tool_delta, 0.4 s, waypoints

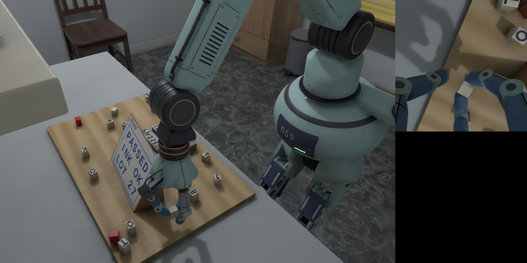R -52 561 430, -4 99 -16, -49 12 86, 25, tips 0 -25 146, 16 8 147, -16 9 147. Base. Camera 1429, 0 62 78, 100 0 0

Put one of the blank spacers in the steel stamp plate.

R406530469499498497485t500500500i493499498m507499498 B500500500
